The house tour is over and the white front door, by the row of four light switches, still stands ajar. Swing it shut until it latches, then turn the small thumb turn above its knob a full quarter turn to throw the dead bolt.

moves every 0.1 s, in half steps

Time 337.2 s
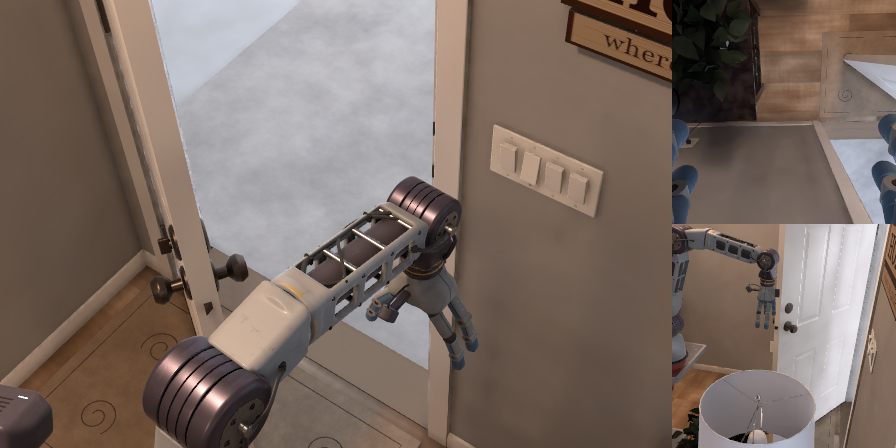C549 R515811467500600500420500560126t518426647i518574647m482574647r482426647e453739397

hold
R488500504503502501500t500504500i500496500m500496500r500504500
R471502508506504501500t500507500i500493500m500493500r500507500
R458502510506506501500t500510500i500490500m500490500r500510500
R456504511507506503500t500510500i500490500m500490500r500510500
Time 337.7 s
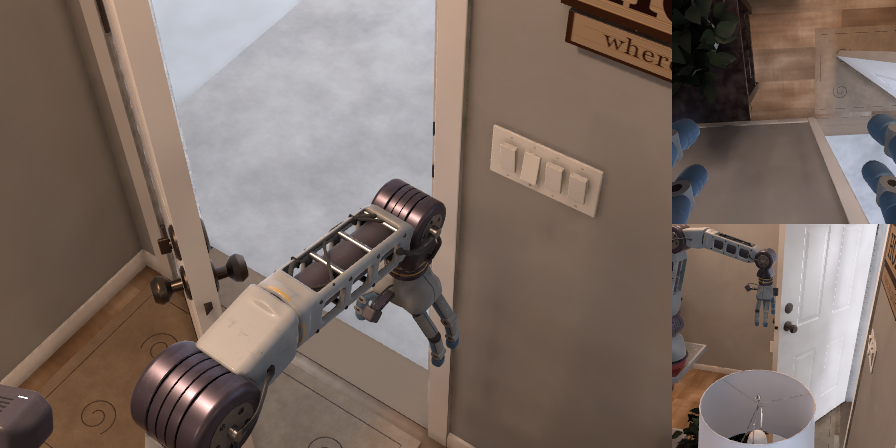C549 R509811469500600503421498562117t518434647i518566647m482566647r482434647e451738395

R444504514511508502500t500508500i500490500m500490500r500510500
R423506522514512503500t500506500i500490500m500490500r500510500
R405506524515514504500t500505500i500489500m500489500r500511500
R400506528518514505500t500506500i500489500m500489500r500511500
R397506527518514505500t500507500i500489500m500489500r500511500
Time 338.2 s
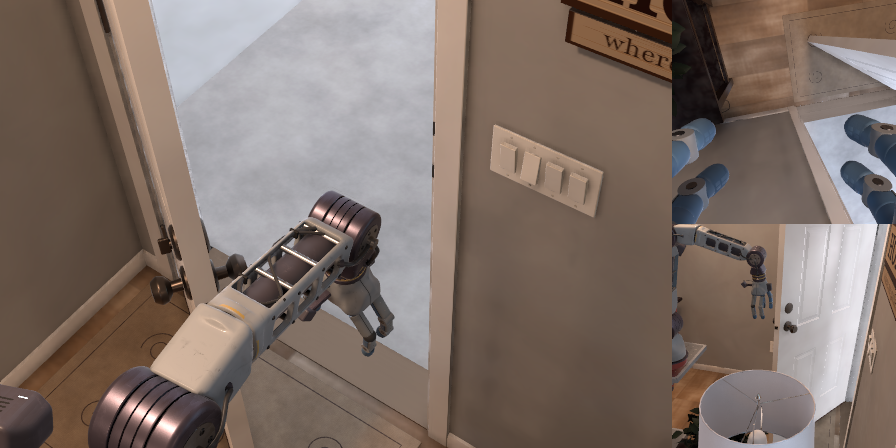C549 R485813476498599517430487570086t518446647i518548647m482548647r482452647e441736386

R397508527518514505500t500508500i500489500m500489500r500511500
R398508529519514506500t500508500i500489500m500489500r500511500
R398506532519516506500t500508500i500490500m500490500r500511500
R398508532518516505500t500508500i500495500m500495500r500505500
R398508532518514505500t500508500i500496500m500496500r500504500
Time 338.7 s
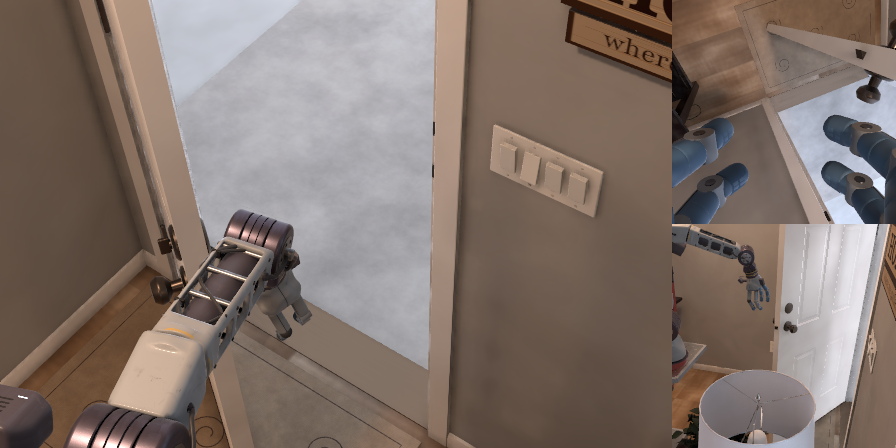C549 R458815484499594533441473576060t518459647i518535647m482535647r482465647e435735376

R399508533518514505500t500509500
R400508535519514506500t500505500
R399508536519514506500t500501499i500497499m500497499r500503499
R400508538518514505500t500502500i500499500m500499500r500501500
R401510539518514505500t500502500
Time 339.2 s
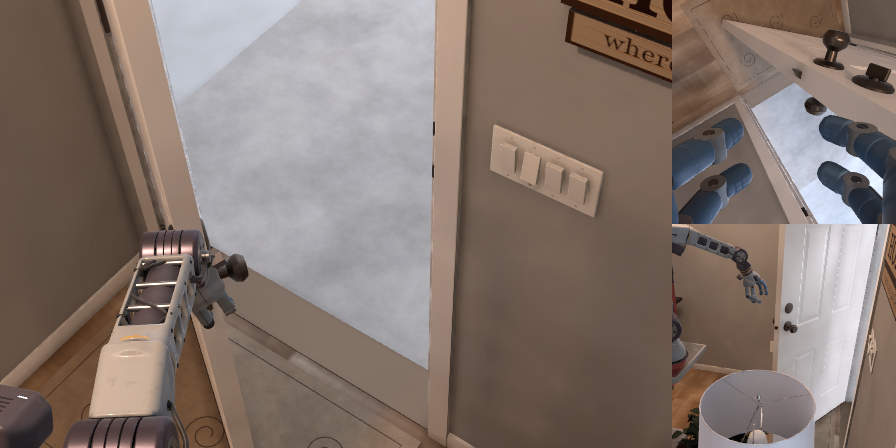C549 R431818495501588548453458577051t518466647i518532647m482532647r482468647e434735374

R402508541519514504500r500499500
R403508543518514505500
R405508546518514505500
R410508550518514505500
R411508554519514506500
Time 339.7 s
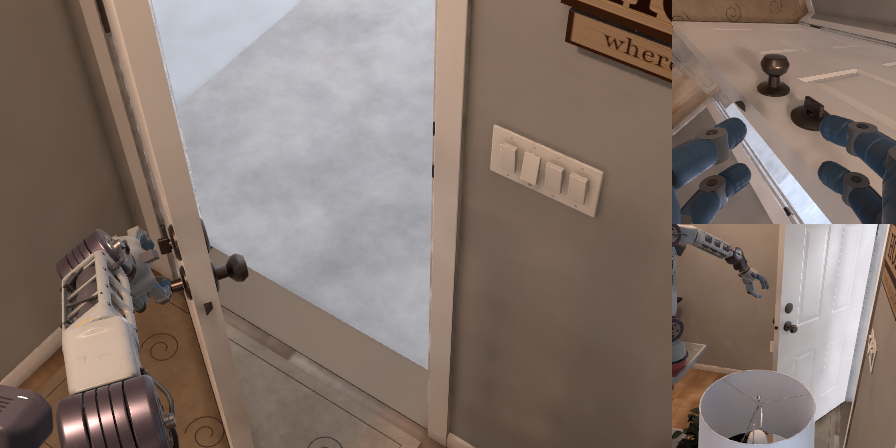C549 R406819508506579562465444575050t518467647i518533647m482533647r482467647e431735385

R418510561519514506500
R426508568518514505500
R450506571517514503500
R479504568515512504500
R502502552511508505500
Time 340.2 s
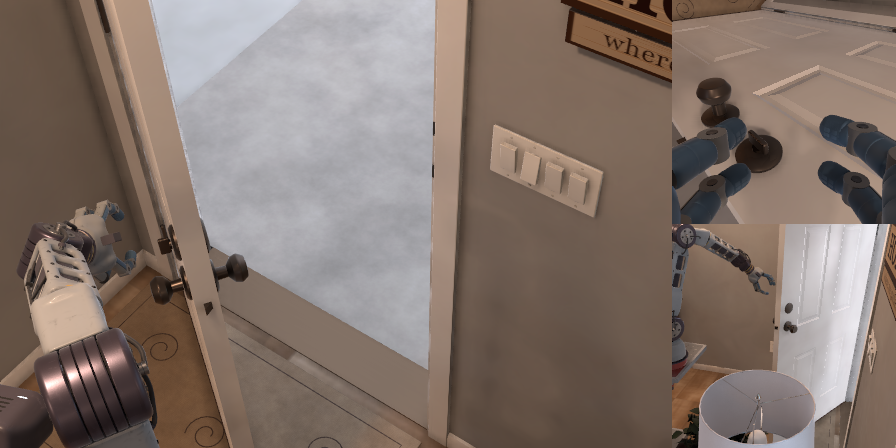C549 R393821526511569571476432570050t518467647i518533647m482533647r482467647e422739402

R511500534507504503500
R511500516504502499500
hold
hold
hold
B505500500
